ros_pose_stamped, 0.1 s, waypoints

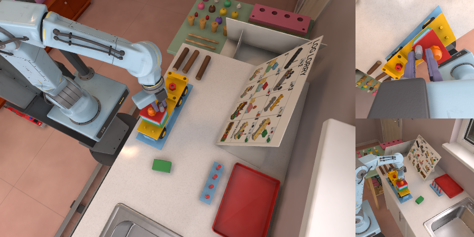R 501 82 177, 21 -12 -97, -49 -87 0, 20. Base. Camera 709 -151 769, -21 32 -92, 90 42 -6
pose: {position: {x: 0.5007, y: 0.0820, z: 0.1770}, orientation: {x: 0.959, y: -0.254, z: 0.120, w: 0.033}}
gripper: {position: 0.0202}
base: {forward: 0.0000, left: 0.0000, turn_left: 0.000}

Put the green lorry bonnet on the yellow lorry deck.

pose: {position: {x: 0.4968, y: 0.0835, z: 0.2000}, orientation: {x: 0.959, y: -0.255, z: 0.116, w: 0.031}}
gripper: {position: 0.0262}
base: {forward: 0.0001, left: 0.0001, turn_left: 0.000}
